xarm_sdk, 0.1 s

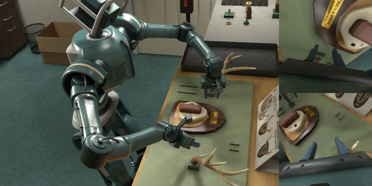R 431 -134 107, 37 58 -73, 84 -54 0, 60. L 467 197 96, -8 19 -98, -97 -24 3, 46. Base. Camera 629 -1127 1118, -30 75 -60, 95 30 -10
right.set_servo_cartesian([431.0, -133.9, 107.3, -179.6, -43.5, 57.2])
right.set_gripper_position(462)
left.set_servo_cartesian([467.4, 196.5, 96.0, 178.4, 11.8, -76.5])
left.set_gripper_position(357)
base.move(0.0, 0.0, 0.0)

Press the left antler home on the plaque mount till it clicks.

right.set_servo_cartesian([431.0, -133.9, 107.2, -179.6, -43.5, 57.2])
left.set_servo_cartesian([463.2, 207.6, 99.9, 183.1, 13.1, -62.5])
